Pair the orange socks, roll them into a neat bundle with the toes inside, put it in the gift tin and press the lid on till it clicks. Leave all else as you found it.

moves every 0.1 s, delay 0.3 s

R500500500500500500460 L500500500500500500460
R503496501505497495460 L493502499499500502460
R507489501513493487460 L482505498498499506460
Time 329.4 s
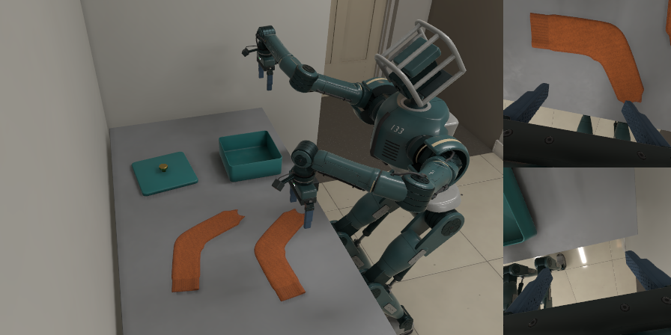C537 R513731708500600500474500596110e546692642 L536741514501600500473501596110e604696485

R508482500519490481460 L468510497497499511460
R508478499521489478460 L456515496496498515460
R508474499522490477460 L448516495495498517460
R507471497523491476463 L444517494495498519468
R506467495523491475500 L447515494495498518500
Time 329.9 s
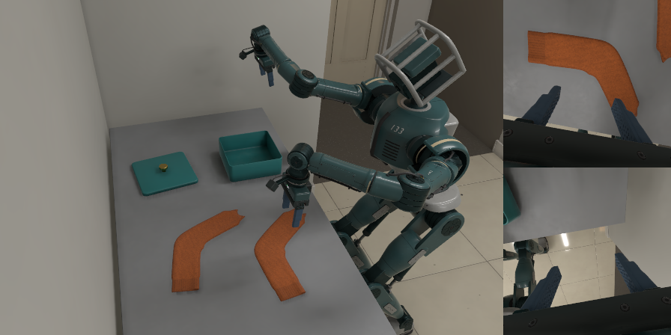C537 R516725709519596521462487592077e545695638 L526744513490599496472501596072e602697487

R506464493522493474500 L453514495495498516500
R506461491522495472500 L464510496496498513500
R506459490522497471500 L476506498497499509500
R505457487522500470500 L488503498498500505500
R506456485521504469500e498520501 L496501499
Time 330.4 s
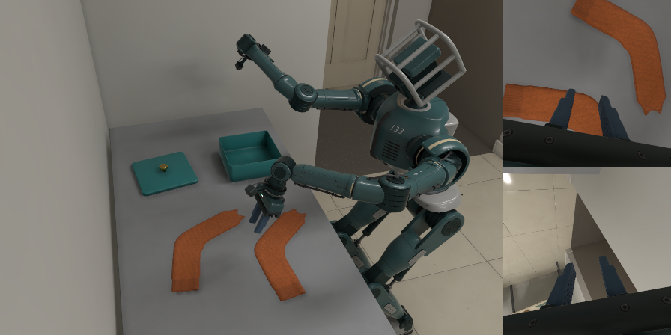C537 R519708706549563560439475575036e545705631 L500752510462591487468500595036e593703493

R506457481520509468500e497519504 L499500500500500501500e501497500
R505458478519513468500e496520508
R504462474518517469500e495520511
R503466469518521471500
R501471463517526474500
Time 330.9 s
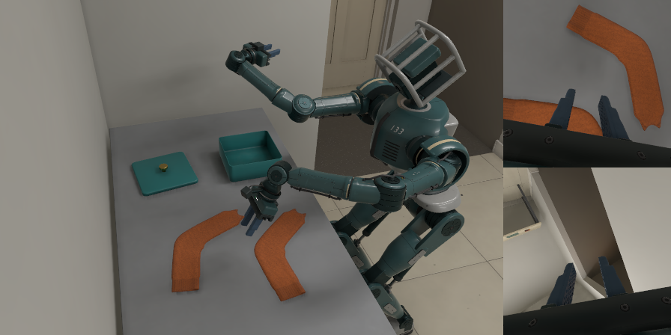C537 R522685698572501569431485571036e544716630 L495753509456588485468500595036e591705495

R501477459517530478500
R500486455516533483500
R497495449517535488500
R496506445517536494500
R495517442518537499500e501527526
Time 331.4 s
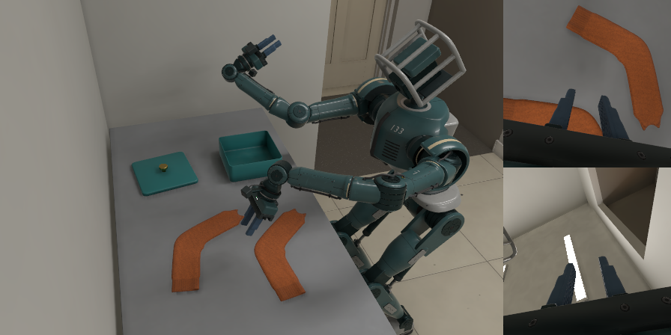C537 R523670681581451532457488590036e542727637 L495753509456588485468500595036e591704495

R495524445517533505500e503530538
R495529452515526511500e505524545
R496531457513521513500e504516541
R496533459513518516500e504507537
R496535462513515519500e504498538
